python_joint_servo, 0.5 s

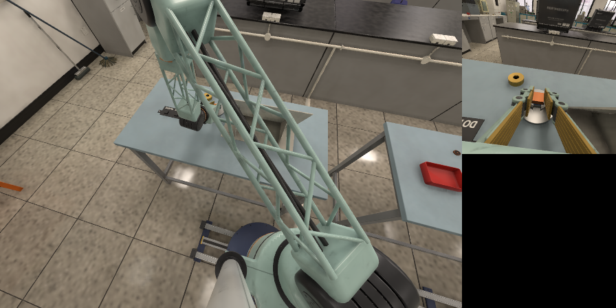R joints -51 61 114 -127 54 -5, 744 524 876, 84 0 -54, 0 -100 0, 29. Torso joints 219. Base. Camera 43 228 1629, 46 13 -88, 27 -96 0
arm.servo_j([-0.885, 1.064, 1.987, -2.208, 0.946, -0.086])
arm.gripper.move(0.029)
torso.move(0.219)
base.move(0.000, 0.000, 0.000)

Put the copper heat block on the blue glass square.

arm.servo_j([-0.884, 1.063, 1.986, -2.207, 0.943, -0.089])
arm.gripper.move(0.069)
